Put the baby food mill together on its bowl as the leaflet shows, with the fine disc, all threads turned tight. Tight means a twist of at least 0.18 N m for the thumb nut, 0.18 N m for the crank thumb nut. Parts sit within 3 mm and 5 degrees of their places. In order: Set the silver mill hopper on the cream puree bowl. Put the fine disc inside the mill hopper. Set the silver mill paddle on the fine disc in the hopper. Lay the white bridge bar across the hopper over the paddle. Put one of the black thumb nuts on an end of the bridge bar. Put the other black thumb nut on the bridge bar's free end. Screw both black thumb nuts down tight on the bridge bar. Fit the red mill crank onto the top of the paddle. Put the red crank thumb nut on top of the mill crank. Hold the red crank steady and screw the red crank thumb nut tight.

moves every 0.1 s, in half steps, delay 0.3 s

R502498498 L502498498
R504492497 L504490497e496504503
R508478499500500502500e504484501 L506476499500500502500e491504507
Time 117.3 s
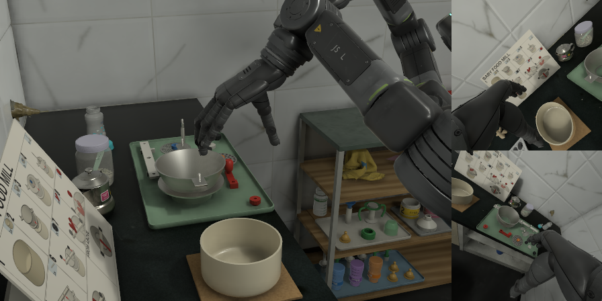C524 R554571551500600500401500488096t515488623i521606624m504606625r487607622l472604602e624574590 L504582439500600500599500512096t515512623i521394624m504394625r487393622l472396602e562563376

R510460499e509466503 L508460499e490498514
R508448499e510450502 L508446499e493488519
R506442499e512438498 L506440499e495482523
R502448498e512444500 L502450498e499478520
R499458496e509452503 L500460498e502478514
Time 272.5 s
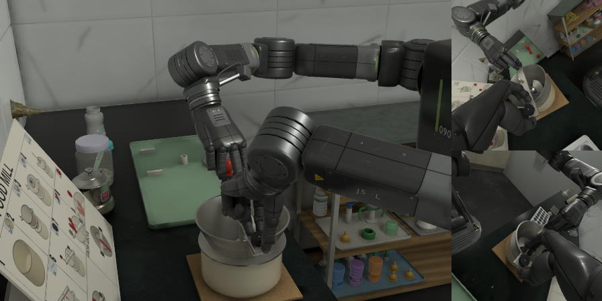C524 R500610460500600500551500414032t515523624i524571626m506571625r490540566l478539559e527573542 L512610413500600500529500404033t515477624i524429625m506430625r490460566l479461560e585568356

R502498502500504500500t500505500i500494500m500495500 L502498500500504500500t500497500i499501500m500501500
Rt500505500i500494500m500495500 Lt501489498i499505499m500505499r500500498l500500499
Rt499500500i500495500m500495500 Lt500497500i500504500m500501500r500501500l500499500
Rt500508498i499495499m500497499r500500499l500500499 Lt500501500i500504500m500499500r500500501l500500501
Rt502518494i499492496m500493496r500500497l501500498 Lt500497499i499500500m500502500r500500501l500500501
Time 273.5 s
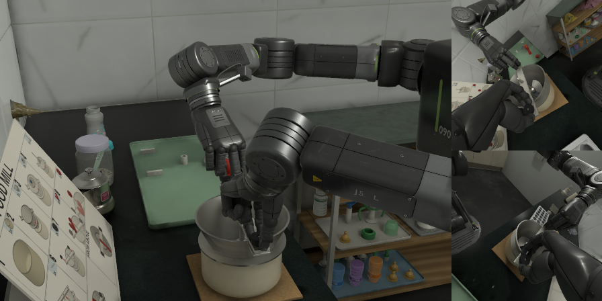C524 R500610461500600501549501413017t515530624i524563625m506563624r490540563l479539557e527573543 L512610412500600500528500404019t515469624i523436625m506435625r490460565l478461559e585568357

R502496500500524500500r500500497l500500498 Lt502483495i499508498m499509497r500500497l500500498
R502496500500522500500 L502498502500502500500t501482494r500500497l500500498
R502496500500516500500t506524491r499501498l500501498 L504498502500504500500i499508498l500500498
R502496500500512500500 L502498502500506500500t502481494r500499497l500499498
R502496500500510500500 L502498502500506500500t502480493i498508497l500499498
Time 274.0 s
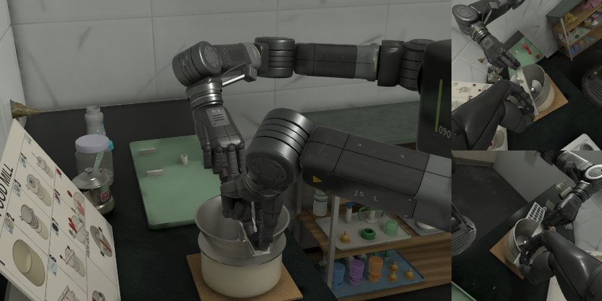C524 R499610460500600500539500408017t513530624i525562625m506563625r491540559l479540553e527573545 L512610412500600500528500404018t515469624i524436625m506436625r490460560l479460555e585569357

R502498500500510502500r500501499l500501499 L502498502500506500500i498509497m500509496
R502498500500510502500 L502498502500506500500t502478492r499499499l500499499
R504496502500510500500 L502498502500506500500i499510497m500510496l500499499
R502496502500510500500t507525491r500501499 L502498502500506500500r500499499
R502496500500510500500 L502498502500506500500t501476491i499511497r500498499
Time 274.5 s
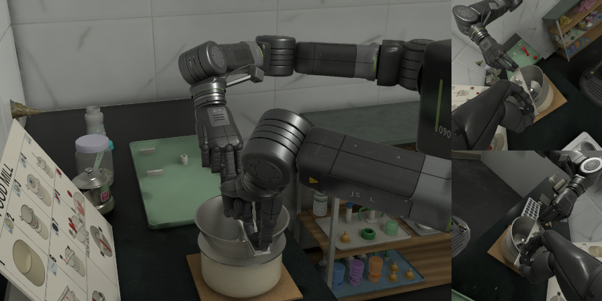C524 R499610460500600500529500404017t514530624i525561625m506563625r490541557l478541552e528573548 L512610412500600500523500403018t516469624i523436625m506436625r490459557l478459552e584569357

R502496500500510500500 L502498502500506502500
R502496500500510500500 L504498502500506502500
R502496500500510500500 L504498502498506500500t500476491
R502498500500510500500e502492506
R502498500500510500500t509525491r500501500 L502496502500506500500
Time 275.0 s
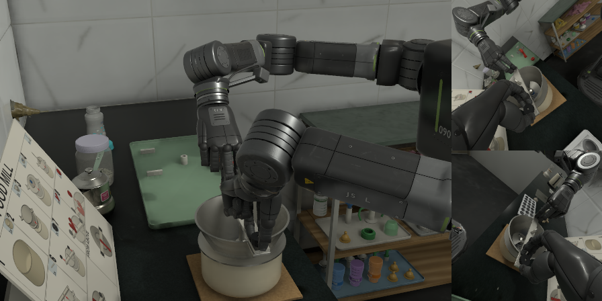C524 R500610461500600501521500402017t513530624i525561625m506563625r490542556l478541551e529572550 L512610412500600500518501402017t516469624i524436625m505437625r490457556l478458551e583569358

R502496500498510500500 L502498502500506500500
R502496500500510500500 L502498502500506500500
R502496500500510502500 L504498502500506500500
R502496500500510502500t510525491i497489496 L504498502500508500500
R502496500500510500500 L502498502500508500500
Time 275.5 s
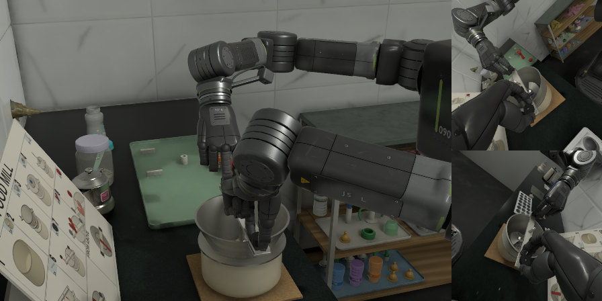C524 R500610461501600500513500401017t513530624i525561625m506563625r490543556l478541551e529571552 L512610412500600500514500401017t517469624i524436625m505437625r490457556l478458551e582570359

R502496500500510500500 L502498502500506500500t498476491i498511496
R500496500500512500500t511525491 L504498502500506500500
R500496502500510500500 L504498502500506500500
R502498502500506500500
Lt496476491
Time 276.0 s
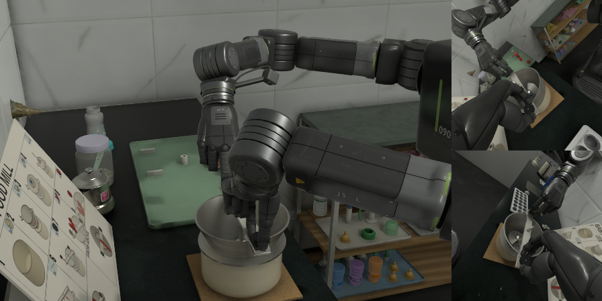C524 R500610460500600500505500400017t513530624i524560625m506563625r490543556l478541551e530571553 L512610412500600500508500400017t518469624i523436625m505437624r490457556l478458551e581570360

Rt512525491m499488495
hold
hold
Rt506513496i498494498m500494497 Lt497488496i500506498m501504498
Rt499500500i500499500m501500500 Lt501500500i500501500m500501500
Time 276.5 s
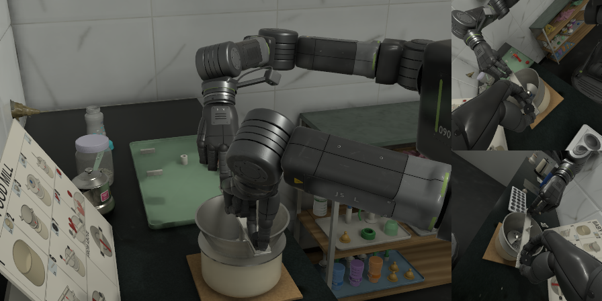C524 R500610461500600500501500400017t513530624i524560625m506563625r490543556l478541551e530570554 L512610413500600500506500400017t518469624i523436625m505437624r490457556l478458551e581570360

Rt499499500i500501500m500501500 Lt500501500i500499500m500499500
Rt500499500i500502500m500501500 L502498500t499501500i500498500m500498500
Rt501499500i500502500m500502500 Lt499501500i500498500m500497500
Rt501498500i500503500m500502500 Lt499502500i500497500m500497500
R502498500t502494500i500508500m500506500r500499502l500499501 Lt498507500i500495500m500495500r500502504l501502502
Rt502495500m500504500r500498506l501498505 Lt498506500i500497500m501496500r500501503l500501503
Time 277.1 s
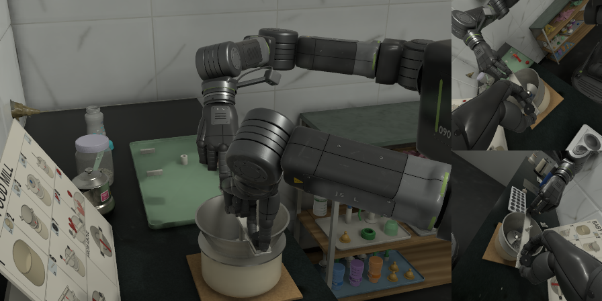C524 R500610461500600500501500400021t512528624i524562625m506565625r490543556l478541551e530570554 L512610413500600500506500400021t519471624i523434625m505436625r490457556l478458551e581570360

Rt502497500r500499505 Lt498504500r500502507l500502506
Ri499501500r500499503l500499503 Lr500500504l500501504
Ri499500500r500500502l500500502 Lt499500500i501500500r500500504
Rr500500502 Lr500500502l501500502
Rr500500502l500500502 Lr500500502
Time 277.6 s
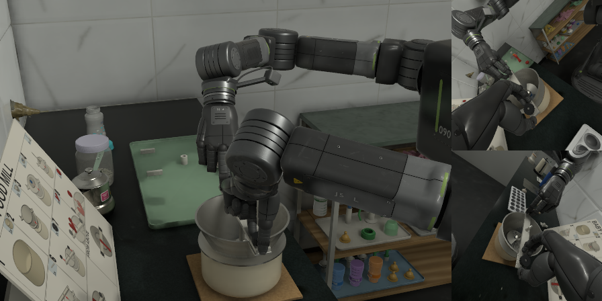C524 R500610460500600500501500400033t514523624i524570625m506571625r490541561l479539555e530570554 L512610413500600500506500400032t516477624i523430625m506430625r490458560l478460554e581570360

Rr500500502 Ll500500502
Rr500500502l500500502 Lr500501501
R502484502500502500500t500499500i500502500m500502500 L502488500r500501501
R502460502500506500500r500499501 L502472500l501500501
R502444506500512502500 L504454500
R504444516500518502500e508466516 L504444498500498500500r500500501e502468504
R504464536500532500500e518472540 L506444488500492500500e506470498
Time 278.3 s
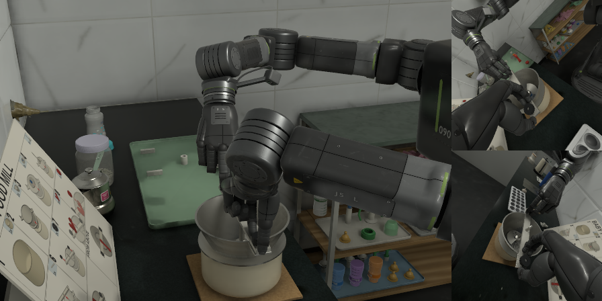C524 R500610460500600501501501400033t515522624i523570625m506571625r490541565l478539559e530570554 L512610413500600500506500400033t516477624i524430625m506430625r490459565l478461559e581570360

R504494560500546500500e530484566 L510454474500486500500e520478486
R505520582500558500500e541496584 L514470462500480500500
R505530592498564500500e549502588 L516480456500474500500
R507536594498564500500 L518488452500472500500
R507538592500564500500 L516490450500472500500
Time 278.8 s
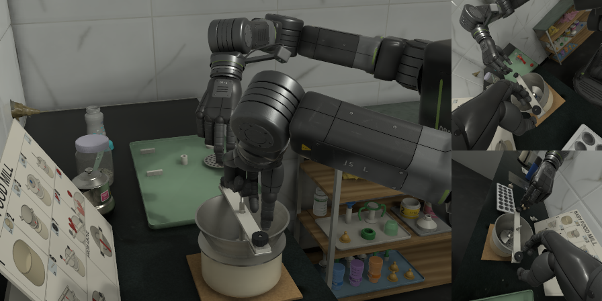C524 R500600468500600501476501403036t515522624i523572625m506573625r490540566l478539559e534563562 L513597410500600500511500401033t516477624i524430625m506430625r490460566l479461560e583564359

R507540594502566498500 L516492450500474500500
R505540594502568498500 L516492450500474500500
R507540594500566500500 L516492450500472500500
R507546596500564500500 L516492450500472500500
R507550590500554500500 L516492452500474500500
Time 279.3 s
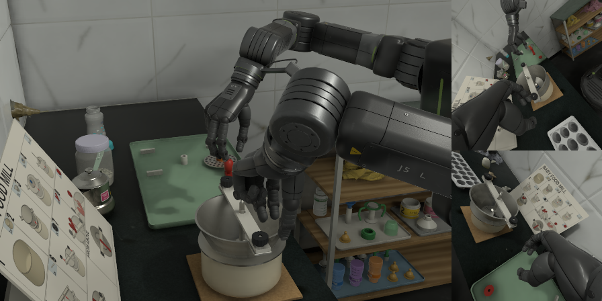C524 R501609490500600500430500428036t515522624i523572625m506573625r490540566l478539559e547566583 L516594398500600500533500406033t515477624i524430625m506430625r490460566l479461560e593563351

R505556576502538500500 L516494452500474500500
R502554556502522500500 L514494458500476500500
R502544536 L512494466500482500500
R502526520 L508496478498490500500
R502510508
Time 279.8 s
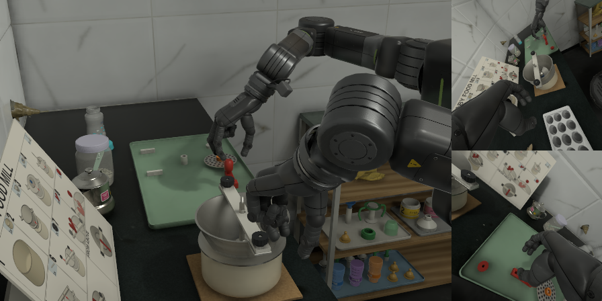C524 R502623516500600500402500478036t515522624i523572625m506573625r490540566l478539559e560572594 L520593384500600500557500418033t515477624i524430625m506430625r490460566l479461560e604563346

L502498500500498500500
hold
hold
R502518500
R502538500
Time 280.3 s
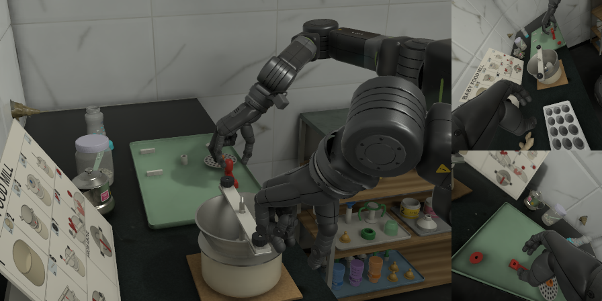C524 R503629522500600500402500482036t515522624i523572625m506573625r490540566l478539559e563574597 L521592379500600500565500424033t515477624i524430625m506430625r490460566l479461560e607563344

R502550500e492504494
R502550500 Le502492500
R502540500
R502528502500502500500
R502514502
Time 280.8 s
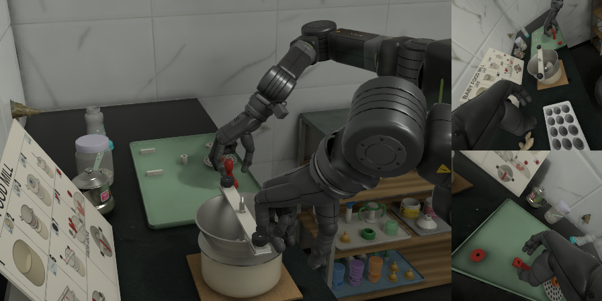C524 R503635521500600500402500481036t515522624i523572625m506573625r490540566l478539559e562575596 L521592379500600500565500424033t515477624i524430625m506430625r490460566l479461560e608563344

hold
hold
hold
Rt500505500i500496500m500495500
hold
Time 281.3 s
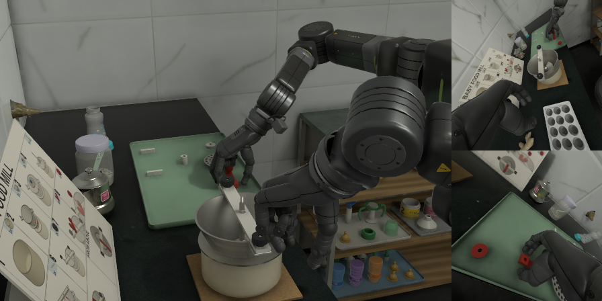C524 R503643522500600500402500482036t515522624i523572625m506573625r490540566l478539559e561576595 L521592379500600500565500424033t515477624i524430625m506430625r490460566l479461560e608562344

Ri500496500m500495500
Rt500503500i500496500m500495500
Rt500503500i500496500m500495500
Rt500503500i500496500m500495500
Rt500503500i500496500m500495500
Rt500504500i500496500m500495500
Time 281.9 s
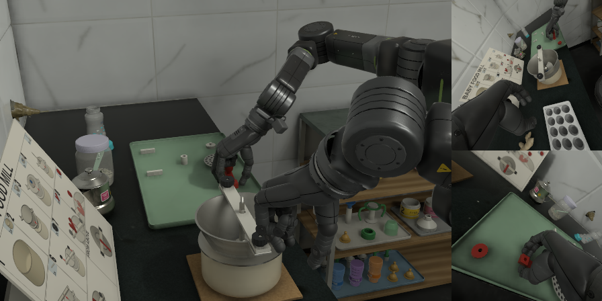C524 R503643522500600500402500482024t515527624i523567625m506565625r490540566l478539559e561576595 L521592379500600500565500424033t515477624i524430625m506430625r490460566l479461560e608562344

Rt500499500i500496500m500500499
Ri500495500
Rt500504499i500499500m500497499
Rt501512497i499498498m500493498r500500498l501500499
Rt502519495i499495498m500491497r500500497l501500497
